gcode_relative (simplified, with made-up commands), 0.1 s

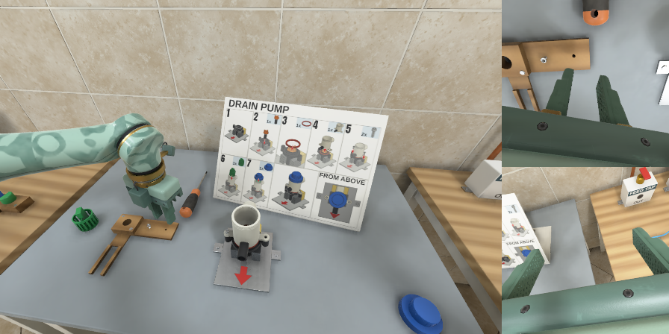R 433 -422 390, 77 -7 -63, -7 -100 3, 110. L 487 260 79, -2 1 -100, -29 -96 0, 30. Base. Head 8 39. Camera 193 12 487, 77 10 -63, 13 -99 0

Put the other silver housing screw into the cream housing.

T2 G91 G1 X2.1 Y11.7 Z-3.4 A0.1 B0.0 C-8.3 S29.8
